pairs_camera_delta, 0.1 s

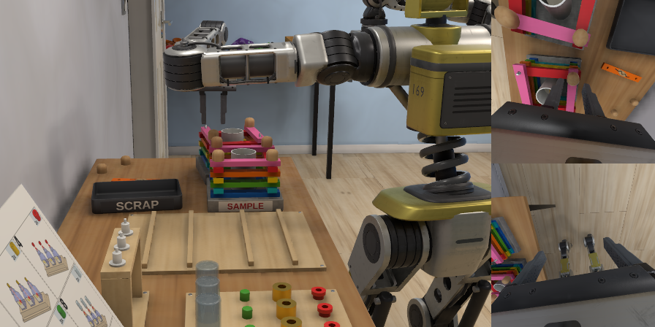R 333 -232 1768, -1 96 28, 97 -6 24, 110. L -80 -111 1646, -1 96 28, -100 1 -7, 36. Base. Camera 509, 1 -96 -28

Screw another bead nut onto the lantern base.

L: position x=+0 y=+0 z=+0 rotation rx=-0.1 ry=-0.1 rz=+0.0 | base forward=+5 left=+0 turn_left=-0.1
